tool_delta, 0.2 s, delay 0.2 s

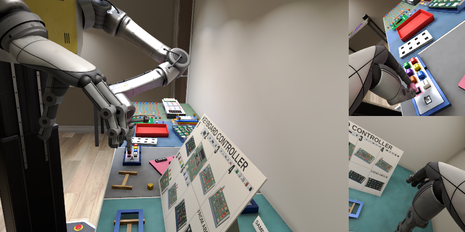R -137 137 348, 5 100 0, 99 -5 -14, 104, tips 9 -10 133, 25 112 135, 7 113 135, -11 113 131. L -169 413 917, 0 100 5, 13 5 -99, 3, tips 16 -35 135, 17 -61 136, 7 -47 73, -11 -44 65. Base. Camera 480, 2 28 96, 100 -6 0

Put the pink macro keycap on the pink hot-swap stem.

R500500500 L499496519499499496497t500493498i501507498m500500500r500500501 B500500500
